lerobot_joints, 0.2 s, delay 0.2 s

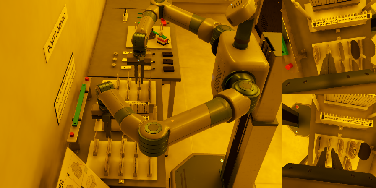R joints 95 45 -98 124 91 -85 -12, 500 -200 125, 0 0 -100, 100 0 0, 18. L joints 90 37 -93 97 89 -87 -30, 631 197 107, 0 0 -100, -100 0 0, 0. Torso joints 681. Base. Camera 476 1219 1191, 1 -77 -63, -100 -2 2
{"right_j1.pos": 95.4, "right_j2.pos": 45.4, "right_j3.pos": -97.5, "right_j4.pos": 123.6, "right_j5.pos": 91.0, "right_j6.pos": -84.7, "right_j7.pos": -11.9, "right_grip.pos": 14, "left_j1.pos": 90.0, "left_j2.pos": 37.2, "left_j3.pos": -93.2, "left_j4.pos": 97.4, "left_j5.pos": 89.4, "left_j6.pos": -86.8, "left_j7.pos": -29.8, "left_grip.pos": 0, "t1.pos": 680.9, "forward.pos": 0.0, "left.pos": 0.0, "turn_left.pos": 0.0}

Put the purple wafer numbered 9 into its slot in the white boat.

{"right_j1.pos": 95.2, "right_j2.pos": 45.4, "right_j3.pos": -97.6, "right_j4.pos": 123.6, "right_j5.pos": 90.8, "right_j6.pos": -84.6, "right_j7.pos": -12.0, "right_grip.pos": 14, "left_j1.pos": 95.5, "left_j2.pos": 35.9, "left_j3.pos": -89.4, "left_j4.pos": 98.3, "left_j5.pos": 94.8, "left_j6.pos": -93.0, "left_j7.pos": -27.4, "left_grip.pos": 0, "t1.pos": 682.4, "forward.pos": 0.1, "left.pos": 0.0, "turn_left.pos": 0.0}
